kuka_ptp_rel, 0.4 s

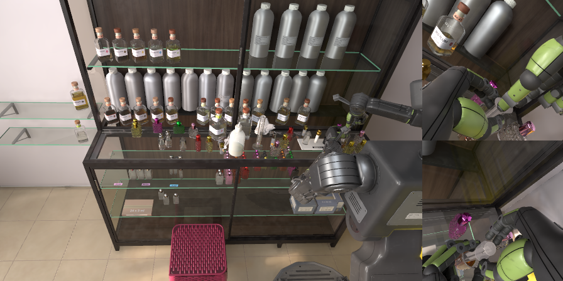R joints 81 23 -85 82 45 -98 101, 593 -149 127, 0 0 -100, 70 -71 0, 30, tips 15 24 124, 24 70 125, 6 69 125, -10 40 66, -21 39 59. L joints 29 -1 -45 75 -17 -22 119, 595 -141 91, 36 -91 -23, -93 -37 0, 15, tips 15 -31 124, 23 -60 126, 7 -60 125, -10 -43 56, -22 -41 51. Torso joints 436. Base. Camera -468 614 913, 77 -5 -64, -4 -100 3

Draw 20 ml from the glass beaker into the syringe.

R: PTP_REL {A1 -0.30, A2 0.05, A3 -0.09, A4 -0.10, A5 -0.23, A6 0.30, A7 0.05}
R: GRIP(29.2)
R: SET_thumb({thumb_x -0.4, thumb_y 1.1, thumb_z 0.5})
R: SET_index({index_x 0.0, index_y -2.8, index_z 0.5})
R: SET_middle({middle_x 0.3, middle_y -2.3, middle_z 0.4})
R: SET_ring({ring_x 0.8, ring_y -0.1, ring_z 0.2})
R: SET_little({little_x -0.5, little_y 1.0, little_z 0.5})
L: GRIP(0.4)
L: SET_thumb({thumb_x -1.0, thumb_y 0.8, thumb_z 0.9})
